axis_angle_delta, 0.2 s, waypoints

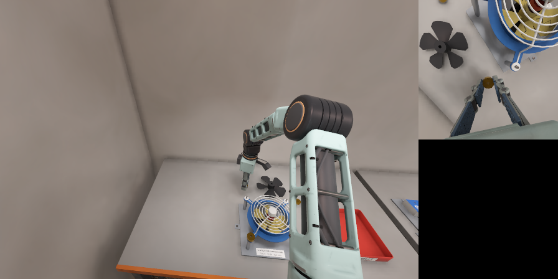R 585 27 897, -1 0 -100, -96 29 1, 27. Base. Camera 7 144 1574, 81 9 -59, 11 -99 0

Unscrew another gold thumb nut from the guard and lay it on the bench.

position: 0.4 -0.1 -3.4; rotation: -0.02 -0.02 -1.00 29.0; gripper: 1.9
base: 0.0 0.0 0.0
